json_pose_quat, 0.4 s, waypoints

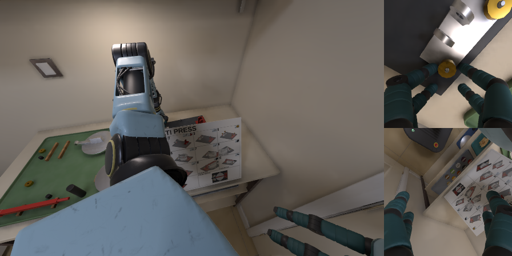R 263 -25 1157, 1 39 -92, -48 81 34, 112, tips 19 -66 131, 19 66 131, -19 66 131, -19 -66 131. L 203 677 853, 0 -1 -100, -92 -39 1, 31, tips 19 24 131, 19 -23 130, -19 -25 131, -19 24 131. Base. Head 60 46. Camera 92 72 1436, 35 60 -72, 87 -50 0
{"right": {"position": [0.263, -0.025, 1.157], "rotation": [0.052, -0.241, 0.950, 0.192], "gripper": 0.112, "thumb": [0.019, -0.066, 0.131], "index": [0.019, 0.066, 0.131], "middle": [-0.019, 0.066, 0.131], "ring": [-0.019, -0.066, 0.131]}, "left": {"position": [0.203, 0.677, 0.853], "rotation": [0.003, 0.833, -0.554, 0.000], "gripper": 0.031, "thumb": [0.019, 0.024, 0.131], "index": [0.019, -0.023, 0.130], "middle": [-0.019, -0.025, 0.131], "ring": [-0.019, 0.024, 0.131]}, "base": [0.000, 0.000, 0.000], "head": [1.047, 0.798]}

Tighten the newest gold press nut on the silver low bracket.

{"right": {"position": [0.263, -0.026, 1.157]}, "left": {"position": [0.199, 0.675, 0.853], "rotation": [0.002, 0.910, -0.414, 0.000], "index": [0.019, -0.024, 0.131], "middle": [-0.019, -0.024, 0.131]}}
